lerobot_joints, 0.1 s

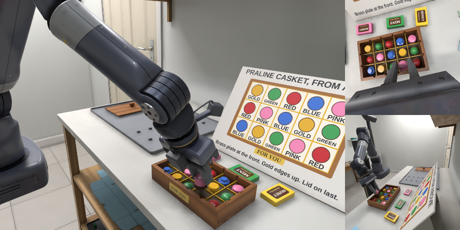R joints 66 46 77 35 49 -88, 375 -464 85, 48 -1 -88, 0 -100 1, 28. Torso joints 426. Base. Camera 9 -754 393, 65 68 -34, 72 -69 1
{"j1.pos": 65.7, "j2.pos": 46.4, "j3.pos": 77.4, "j4.pos": 34.9, "j5.pos": 48.7, "j6.pos": -87.6, "grip.pos": 25, "t1.pos": 425.6, "forward.pos": 0.0, "left.pos": 0.0, "turn_left.pos": 0.0}

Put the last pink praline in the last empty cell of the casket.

{"j1.pos": 65.6, "j2.pos": 47.4, "j3.pos": 77.5, "j4.pos": 35.5, "j5.pos": 47.7, "j6.pos": -88.4, "grip.pos": 23, "t1.pos": 425.5, "forward.pos": 0.1, "left.pos": 0.2, "turn_left.pos": 0.0}
